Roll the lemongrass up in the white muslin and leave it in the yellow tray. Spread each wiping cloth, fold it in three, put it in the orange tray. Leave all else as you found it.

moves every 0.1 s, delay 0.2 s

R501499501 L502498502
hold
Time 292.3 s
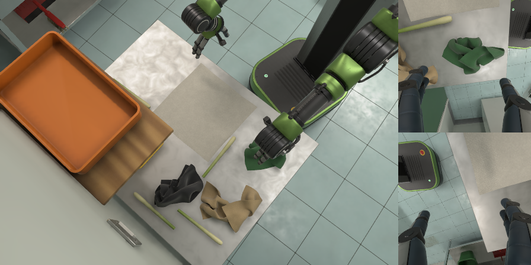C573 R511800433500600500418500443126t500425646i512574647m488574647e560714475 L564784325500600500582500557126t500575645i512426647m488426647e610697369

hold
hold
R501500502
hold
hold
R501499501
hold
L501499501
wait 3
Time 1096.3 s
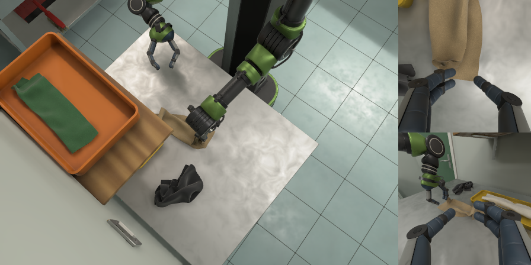C573 R467785403508526404400500492033t500474645i512524646m488524646e511726491 L506814349493599491556512582032t500525645i512476646m488476647e560728395

hold
L501502500t500498500i500501500m500501500
L503504501501499499500t500493498i500505499m500505499
L505508501502498498500t500498500i500502500m500502500
L505510501503497498500t500493498i500505499m500506499
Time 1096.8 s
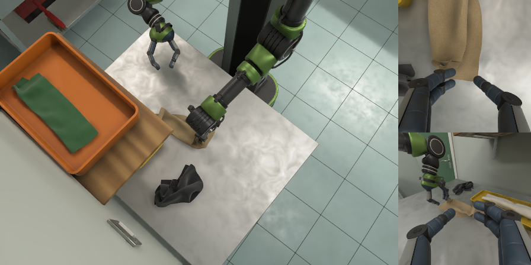C573 R467785403508526404400500492033t500474645i512524646m488524646e510726491 L506815349493599491556511582029t500523645i512477646m488477646e559728395

L504511501503498498500t500503501i500499501m500499501
L503511501503498498500t500503501
L502511501502499498500
L501510501502499498500
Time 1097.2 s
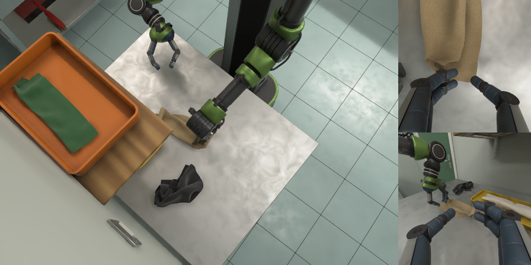C573 R467785403508526404400500492033t500474645i512524646m488524646e510726491 L508819349496600495554507584026t500522645i512478646m488479647e557728392

L500507500m500499500
L500505500501500499500
hold
hold
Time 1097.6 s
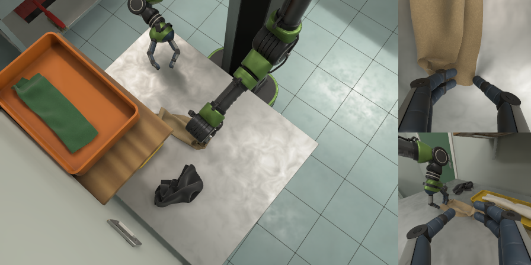C573 R467785403508526404400500492033t500474645i512524646m488524646e511726491 L508822349498600497553504585029t500523645i512478647m488478647e555727390

L501500501
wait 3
L501500501t500496500i500504500m500505500
L502500502t500495500i500505500m500506500
L502500503t500495500i500505500m500506500
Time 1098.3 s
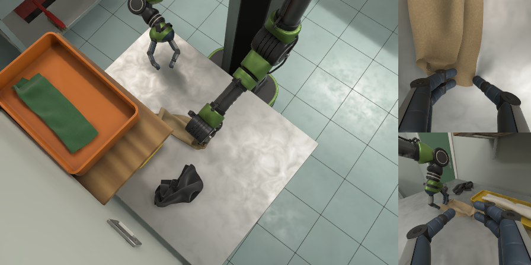C573 R467785403508526404400500492033t500474645i512524646m488524646e511726491 L508822349498600497553504585027t500523645i512478647m488478647e555727390

L502500503t500495500i500505500m500506500
L502500503t500495500i500505500m500506500
L502500504t500495500i500505500m500506500
L502500504t500495500i500506500m500506500
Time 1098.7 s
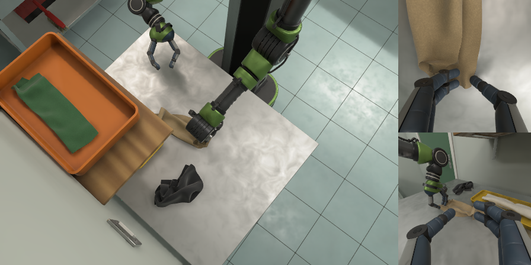C573 R467785403508526404400500492033t500474645i512524646m488524646e510726491 L508822350498600497553504585014t500516645i512484647m488485647e555727390

L503500504t500495500i500506500m500506500
Lt500495500i500506500m500506499
Lt500495500i500506500m500506500
Lt500495500i500506500m500506500
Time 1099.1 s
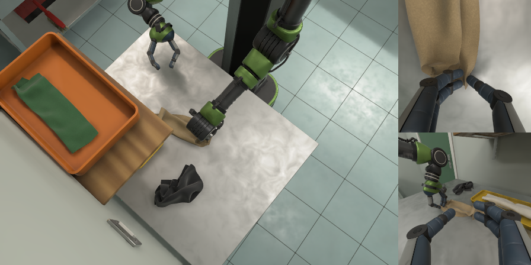C573 R467785403508526404400500492033t500474645i512524646m488524646e510726491 L509822351498600497553504585002t500510645i512491647m488492647e556727391

Lt500495500i500506500m500506500
Lt500494499i500507499m500506499
Lt500489495i500509496m500510496
Lt500479489i500517491m500517491
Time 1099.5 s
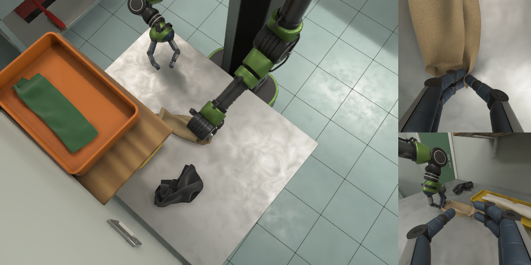C573 R467785403508526404400500492033t500474645i512524646m488524646e510726491 L509822351498600497553504585000t500508647i512495648m488495648e556727391

Lt500472483i500522487m500523487
Li500522488
hold
Lt500474484
L500499501
L500496501499500501500
L501492501498500502500
L501487500497500502500
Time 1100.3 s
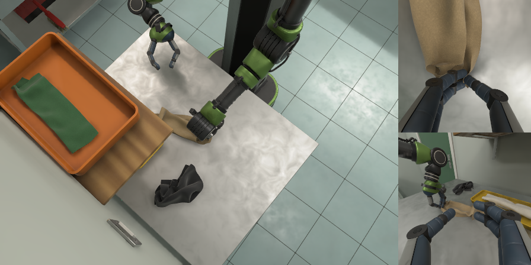C573 R467785403508526404400500492033t500474645i512524646m488524646e510726491 L509822351498600497553504585000t500507646i512496647m488496647e557728392

L501484501497498503500
L500482501498494503500
L500480501499488504500
L499478502500484505500
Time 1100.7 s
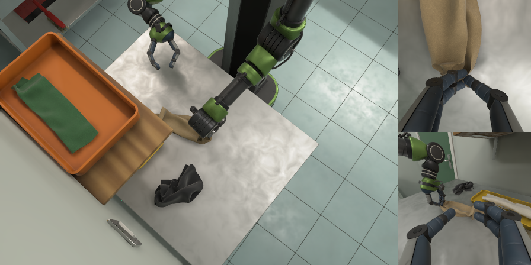C573 R467785403508526404400500492033t500474645i512524646m488524646e511726491 L509817351495600493551508586000t500507646i512496647m488496647e561729395

L498476502500481505500
L497475503501479505500
L496473504501479505500
L496473504501479506500
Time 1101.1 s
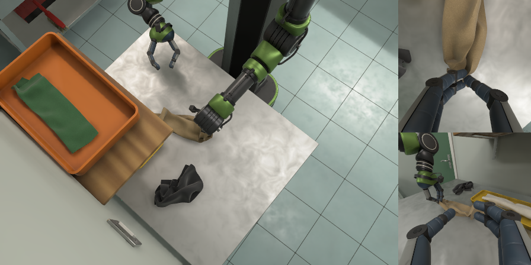C573 R467785403508526404400500492033t500474645i512524646m488524646e510726491 L508809351491599492531511594000t500507646i512496647m488496647e565729399

L495472504501479506500
L496472504501479505500
L496471504502479505500
L497471504503479505500
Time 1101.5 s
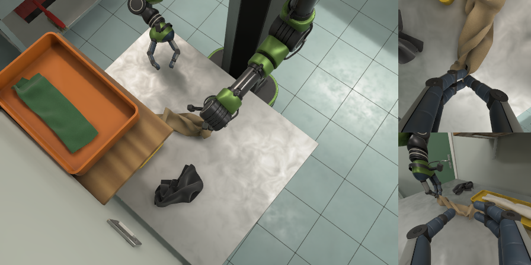C573 R467785403508526404400500492033t500474645i512524646m488524646e510726491 L506799352487599490506510599000t500507645i512496647m488496647e569730404

L497471503504479505500
L497470503504479504500
L497470503504479504500
L497469504505479504500
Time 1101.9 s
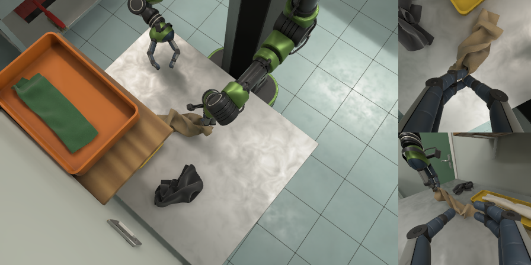C573 R467785403508526404400500492033t500474645i512524646m488524646e510726491 L505789353484598491480506598000t500507645i512496647m488497647e572730407

L497469504505479505500
L497468504504479505500
L497468504504479504500
L497468503504479504500
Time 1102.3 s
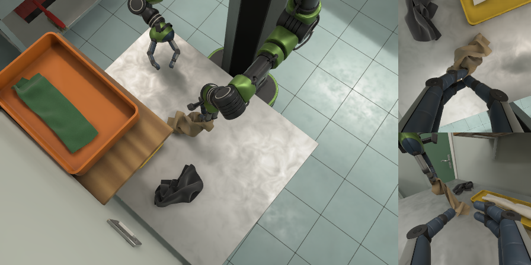C573 R467785403508526404400500492033t500474645i512524646m488524646e510726491 L503779354481598492456499590000t500506645i512496647m488497647e575729411

L497468503504479504500
L497469503505479504500
L496468504505479504500
L496468504506479503500
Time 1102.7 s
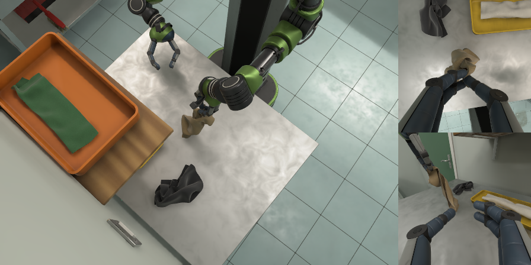C573 R467785403508526404400500492033t500474645i512524646m488524646e510726491 L502768355479597492435493575000t500506645i512496647m488497647e577729414

L496468504506479502500
L497469503506479502500
L497469503506479502500
L497468503506479502500
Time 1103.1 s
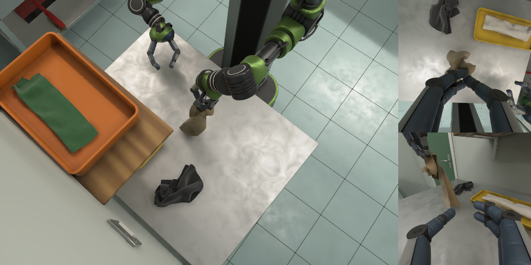C573 R467785403508526404400500492033t500474645i512524646m488524646e510726491 L501757356479597493418486556000t500506645i512496647m488497647e579729415

L496468503506479502500
L496468503506479503500
L496468504507480503500
L497468504507479502500t500475485
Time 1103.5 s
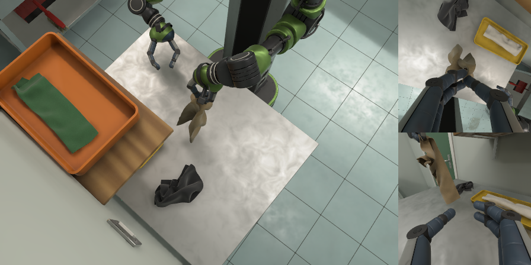C573 R467785403508526404400500492033t500474645i512524646m488524646e510726491 L499746357478597495407481532000t500506645i512496647m488497647e579729415

L497468504507479502500
L497468503506479502500
L497471503505482502500
L498477503504486502500
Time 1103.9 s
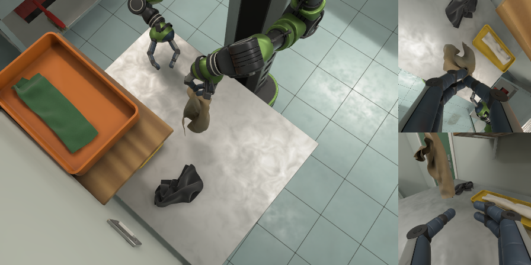C573 R467785403508526404400500492033t500474645i512524646m488524646e510726491 L498735358476597497403477507000t500506645i512496647m488497647e578729413

L498485502503491501500
hold
L500497501
L501499501500499500500
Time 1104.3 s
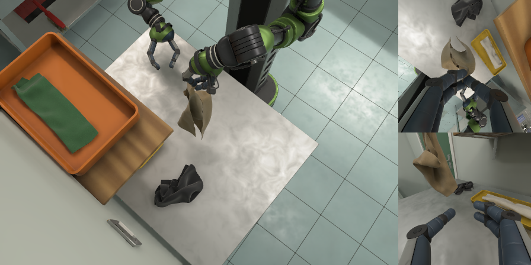C573 R467785403508526404400500492033t500474645i512524646m488524646e510726491 L497729359475597498403475493000t500506645i512496647m488497647e576729411

L501499501
hold
hold
hold
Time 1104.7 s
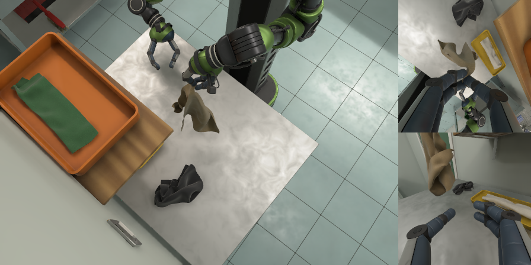C573 R467785403508526404400500492033t500474645i512524646m488524646e510726491 L497729359475597498403475492000t500506645i512496647m488497647e577729411

hold
hold
hold
hold
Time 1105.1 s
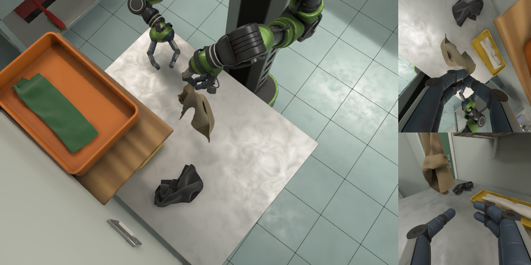C573 R467785403508526404400500492033t500474645i512524646m488524646e510726491 L497729359475597498403475492000t500506645i512496647m488497647e577729411

hold
hold
hold
hold
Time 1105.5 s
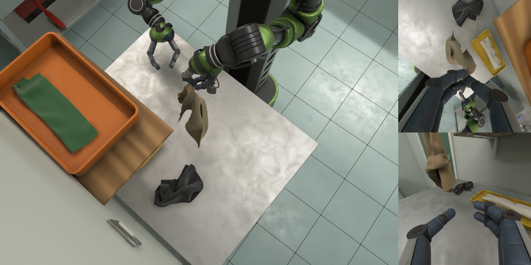C573 R467785403508526404400500492033t500474645i512524646m488524646e510726491 L497729359475597498403475492000t500506645i512496647m488497647e577729411

hold
hold
hold
hold
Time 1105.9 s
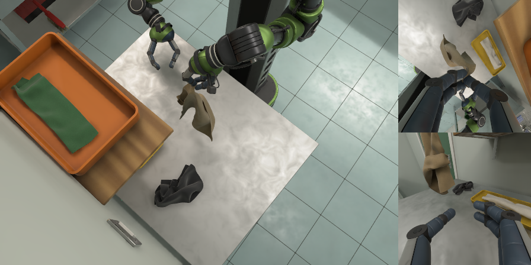C573 R467785403508526404400500492033t500474645i512524646m488524646e510726491 L497729359475597498403475492000t500506645i512496647m488497647e577729411

hold
hold
hold
hold
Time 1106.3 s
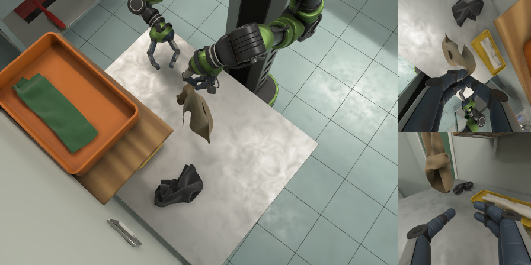C573 R467785403508526404400500492033t500474645i512524646m488524646e510726491 L497729359475597498403475492000t500506645i512496647m488497647e577729411

hold
hold
hold
hold
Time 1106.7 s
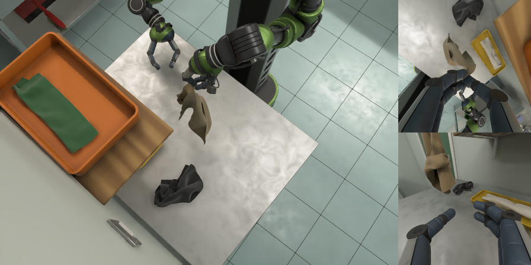C573 R467785403508526404400500492033t500474645i512524646m488524646e510726491 L497729359475597498403475492000t500506645i512496647m488497647e577729411

hold
hold
hold
hold
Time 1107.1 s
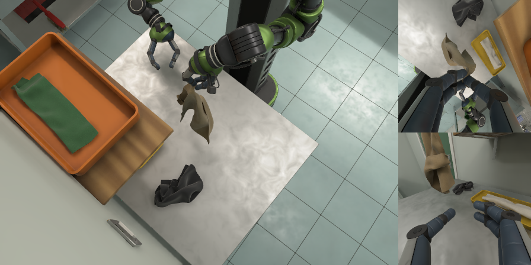C573 R467785403508526404400500492033t500474645i512524646m488524646e510726491 L497729359475597498403475492000t500506645i512496647m488497647e577729411

hold
hold
hold
hold
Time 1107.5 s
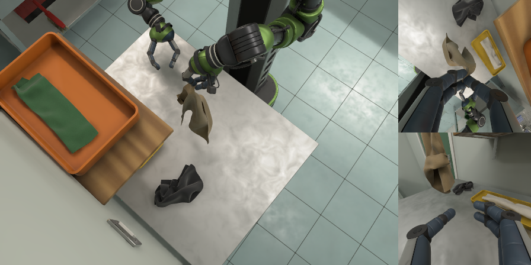C573 R467785403508526404400500492033t500474645i512524646m488524646e510726491 L497729359475597498403475492000t500506645i512496647m488497647e577729411

hold
hold
hold
hold
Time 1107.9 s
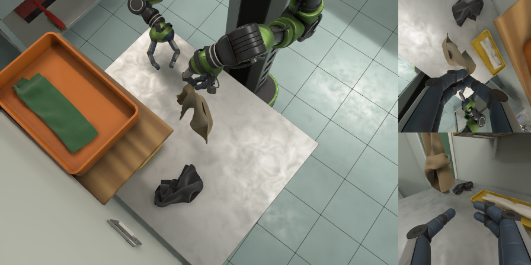C573 R467785403508526404400500492033t500474645i512524646m488524646e510726491 L497729359475597498403475492000t500506645i512496647m488497647e577729411

hold
hold
hold
hold
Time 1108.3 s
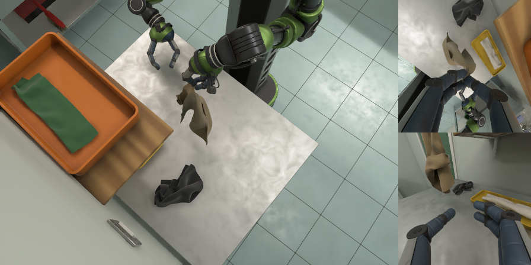C573 R467785403508526404400500492033t500474645i512524646m488524646e510726491 L497729359475597498403475492000t500506645i512496647m488497647e577729411

hold
hold
hold
hold
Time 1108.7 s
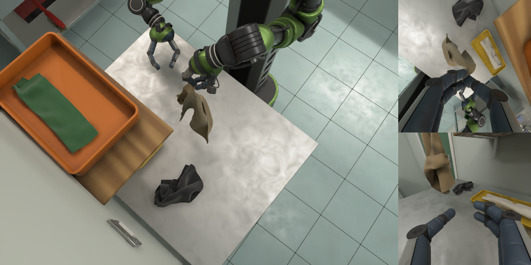C573 R467785403508526404400500492033t500474645i512524646m488524646e510726491 L497729359475597498403475492000t500506645i512496647m488497647e577729411

hold
hold
hold
hold
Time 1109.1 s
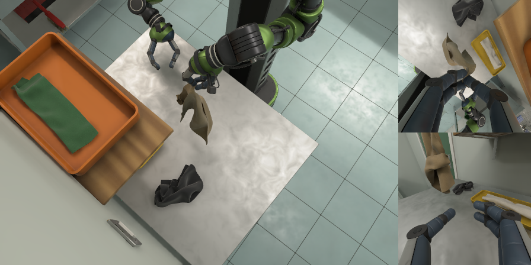C573 R467785403508526404400500492033t500474645i512524646m488524646e510726491 L497729359475597498403475492000t500506645i512496647m488497647e577729411

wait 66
R502495496
R505489491500499500500
R509481484500498500500
R511476479500497500500
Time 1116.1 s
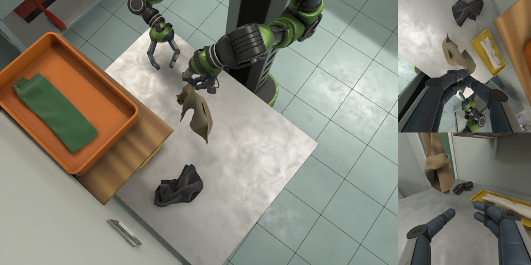C573 R467784402508526404400500492033t500474645i512524646m488524646e510726492 L497729359475597498403475492000t500506645i512496647m488497647e577729411

R513472476500496500500
R513471475500496500500
R513470474499496500500
R514470474499496500500
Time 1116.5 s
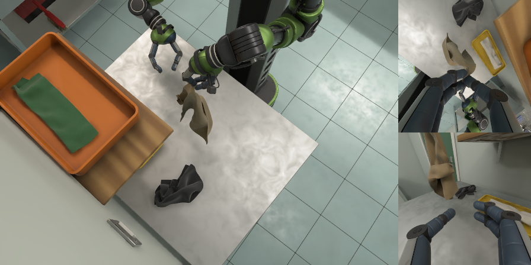C573 R471776394511527404401500488033t500474645i512524646m488524646e508726495 L497729359475597498403475492000t500506645i512496647m488497647e577729411

R514470474
R513471475500497499500
R511476480500497499500
R508482486499497500500
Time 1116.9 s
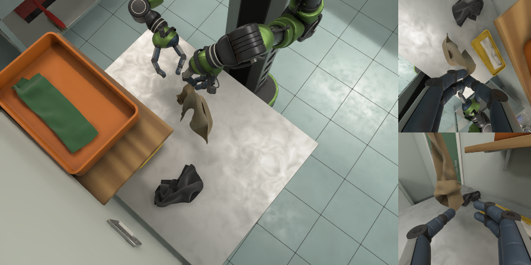C573 R476766385515526405401500485033t500474645i512524646m488524646e504726497 L497729359475597498403475492000t500506645i512496647m488497647e577729411

R505490492
hold
hold
hold
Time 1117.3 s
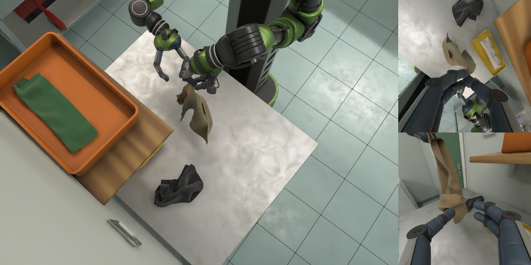C573 R478760380518526405402500482033t500474645i512524646m488524646e502727497 L497729359475597498403475492000t500506645i512496647m488497647e577729411

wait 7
R502495499500499500500t500502500i500498500m500498500
R504490497t500503500
R507484494499497500500t500509497i500493498m500493498
R509480492498496499500t500503500i500498500m500498500
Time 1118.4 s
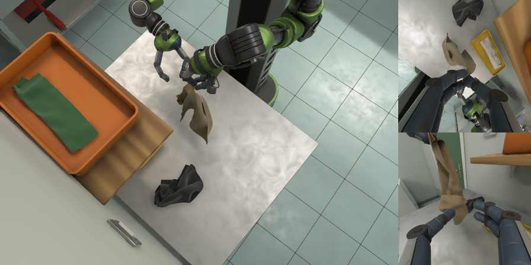C573 R478759380518526405402500481031t500475645i512523646m488523646e502727497 L497729359475597498403475492000t500506645i512496647m488497647e577729411

R511478490498494499500t500507498i500494499m500494499
R511478488498494499500t500496502i500502501m500502501
R512480486497493500500
R513484484497492499500
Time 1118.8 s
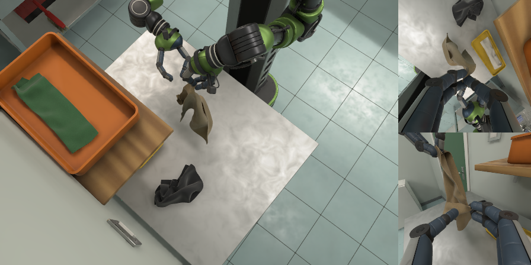C573 R481753377523524406403500476020t500482644i512519645m488518646e499728495 L497729359475597498403475492000t500506645i512496647m488497647e577729411

R512490483
R511495484m500501500
R509498484499499500500
R508501485
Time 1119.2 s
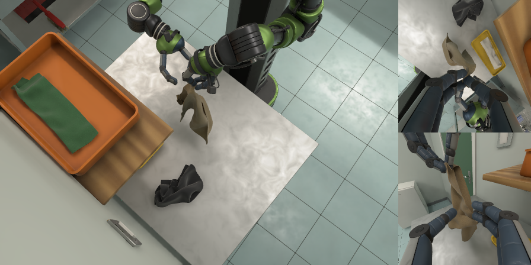C573 R485748371530521407405500469027t500477646i512521646m488521646e495729491 L497729359475597498403475492000t500506645i512496647m488497647e577729411

R506503485
R505504486
R503504488
R502503492
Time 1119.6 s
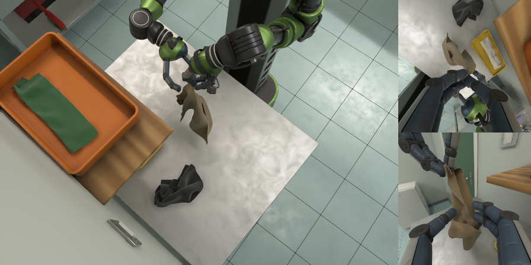C573 R488748365531521407405500468028t500477646i512521646m488522646e493729487 L497729359475597498403475492000t500506645i512496647m488497647e577729411

R501502496
hold
hold
hold
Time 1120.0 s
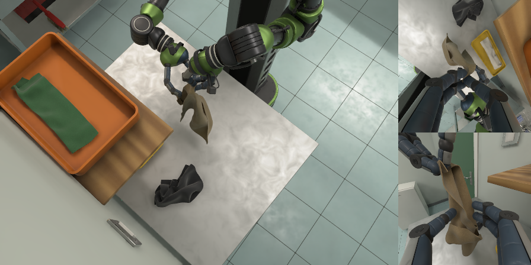C573 R488750362531521407405500468028t500477646i512521646m488522646e492729486 L497729359475597498403475492000t500506645i512496647m488497647e577729411

hold
hold
hold
hold
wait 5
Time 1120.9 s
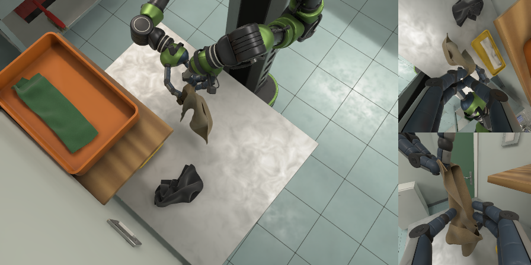C573 R488750362531521407405500468028t500477646i512521646m488522646e492729486 L497729359475597498403475492000t500506645i512496647m488497647e577729411

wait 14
R501501500t500504500i500497500m500497500
R502502499t500506500i500496500m500495500
R502502499i500496500
Rt500506499i500496500m500495500
